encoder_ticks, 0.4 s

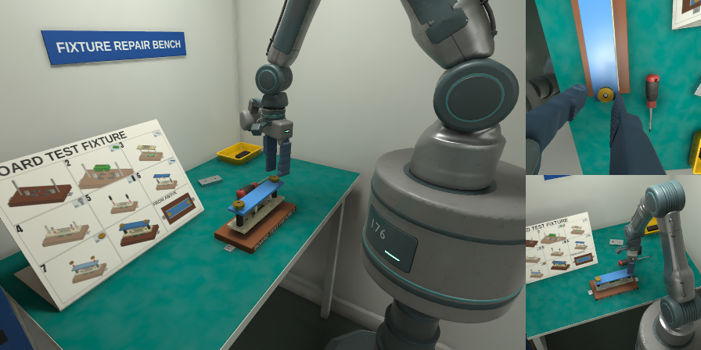R joints 48 30 127 0 22 115, 314 -321 136, 1 -1 -100, 28 -96 1, 41. Torso joints 258. Base. Camera 589 408 483, -29 -85 -43, -95 32 0
2599,2391,3490,2045,2300,3362,41,258,0,0,2048

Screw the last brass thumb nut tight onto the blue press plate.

2512,2301,3525,2052,2360,3190,60,258,0,0,2048
